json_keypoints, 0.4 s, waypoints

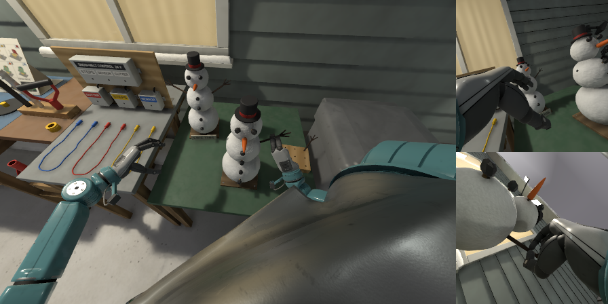R 337 -389 285, 87 -49 9, 18 48 86, 0, tips 17 35 106, 19 53 108, 6 45 63. L 511 2 239, -1 -76 -65, -58 53 -62, 85, tips 15 3 125, 21 -97 126, 4 -96 125. Base. Head -33 54. Camera 113 -40 703, 49 -32 -81, -55 -84 0
{"right": {"points": [232.4, -330.0, 274.6, 334.8, -393.4, 276.6, 338.4, -383.8, 293.8], "thumb": [16.9, 35.0, 106.2], "index": [19.0, 53.5, 108.4], "middle": [6.3, 45.2, 62.9]}, "left": {"points": [511.3, 93.5, 316.4, 480.6, 29.8, 206.3, 540.8, -25.8, 271.3], "thumb": [15.4, 3.3, 124.6], "index": [20.9, -96.6, 125.5], "middle": [3.6, -96.1, 125.2]}, "base": [0.0, 0.0, 0.000], "head": [-0.577, 0.942]}

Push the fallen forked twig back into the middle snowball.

{"right": {"points": [232.4, -330.0, 274.6, 333.6, -396.5, 271.1, 339.6, -380.8, 299.4], "thumb": [17.3, 26.1, 107.2], "index": [18.0, 65.6, 107.9], "middle": [6.3, 44.7, 68.5]}, "left": {"points": [511.3, 93.5, 316.4, 480.4, 29.8, 206.1, 541.0, -26.0, 271.6], "thumb": [14.8, 3.4, 124.5], "index": [20.7, -97.1, 125.5], "middle": [3.7, -95.9, 125.2]}, "head": [-0.575, 0.942]}
